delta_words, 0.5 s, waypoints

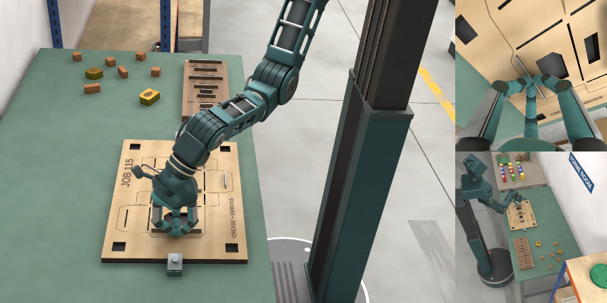R -61 822 836, 2 100 2, 84 -3 54, 2, tips 0 -8 152, 11 6 153, -7 4 152. Base. Camera 853, 4 59 81, 100 -6 0

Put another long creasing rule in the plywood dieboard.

R left 1 up 1 open 12t500492500i504502499m494504500 B500500500
